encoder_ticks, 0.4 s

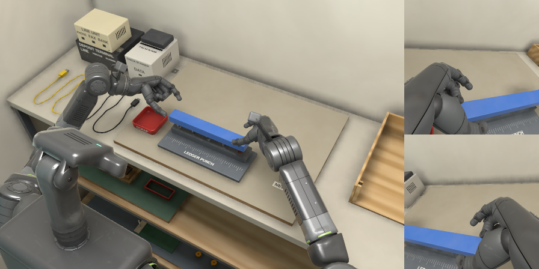R joints 92 55 -67 107 84 -49 70, 557 -106 1013, -1 76 -64, 100 1 0, 36, tips 15 12 125, 15 81 126, 6 44 74, -10 40 65, -21 39 59. L joints 61 36 -18 109 69 -80 62, 550 131 1018, 0 -77 -63, -100 -1 1, 40, tips 15 -9 124, 15 -85 126, 6 -44 74, -10 -40 66, -21 -39 60. Torso joints 185. Base. Camera -140 -473 1876, 55 40 -74, 53 -84 -6
3093,2670,1285,3269,3008,1493,2850,36,15,12,125,15,81,126,6,44,74,-10,40,65,-21,39,59,2745,2457,1841,3286,2833,1133,2748,40,15,-9,124,15,-85,126,6,-44,74,-10,-40,66,-21,-39,60,185,0,0,2048

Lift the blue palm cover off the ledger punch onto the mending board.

3081,2663,1276,3264,2991,1508,2854,43,15,7,125,15,87,125,6,44,74,-10,40,67,-21,39,60,2735,2442,1823,3271,2809,1152,2735,43,15,-7,124,15,-87,125,6,-44,74,-11,-40,66,-21,-39,60,185,0,0,2048
